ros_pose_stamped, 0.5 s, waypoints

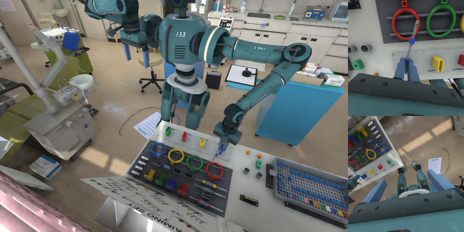R 352 -4 1228, 0 0 -100, 0 -100 0, 110. L 286 448 901, 9 3 -100, -3 -100 -3, 10. Base. Camera 780 549 1533, -57 -46 -69, -63 78 0
right_pose: {position: {x: 0.3522, y: -0.0043, z: 1.2280}, orientation: {x: -1.000, y: 0.000, z: 0.000, w: 0.000}}
right_gripper: {position: 0.1100}
left_pose: {position: {x: 0.2863, y: 0.4482, z: 0.9010}, orientation: {x: -0.999, y: 0.018, z: -0.045, w: 0.014}}
left_gripper: {position: 0.0098}
base: {forward: 0.0000, left: 0.0000, turn_left: 0.000}

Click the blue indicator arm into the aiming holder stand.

right_pose: {position: {x: 0.3523, y: -0.0043, z: 1.2280}, orientation: {x: -1.000, y: 0.000, z: 0.000, w: 0.000}}
left_pose: {position: {x: 0.2309, y: 0.4286, z: 0.8909}, orientation: {x: -0.991, y: -0.121, z: -0.053, w: 0.009}}
left_gripper: {position: 0.0000}
base: {forward: -0.0002, left: 0.0000, turn_left: 0.000}
